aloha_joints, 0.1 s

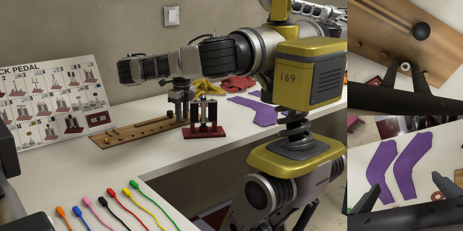R joints 101 78 -79 132 -74 105 -124, 299 -291 1052, 0 0 -100, 0 100 0, 110. L joints 76 23 -92 92 76 -83 -95, 436 56 846, 0 0 -100, 24 -97 0, 30. Torso joints 411. Base. Camera -619 805 1347, 78 -52 -36, -57 -82 -3
[1.322, 0.396, -1.608, 1.611, 1.334, -1.449, -1.665, 0.27, 1.755, 1.366, -1.372, 2.299, -1.284, 1.824, -2.168, 1.00, 0.411, 0.000, 0.000, 0.000]

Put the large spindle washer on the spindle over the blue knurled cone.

[1.320, 0.396, -1.609, 1.610, 1.332, -1.446, -1.665, 0.27, 1.755, 1.366, -1.372, 2.299, -1.284, 1.824, -2.168, 1.00, 0.411, 0.000, 0.000, 0.000]
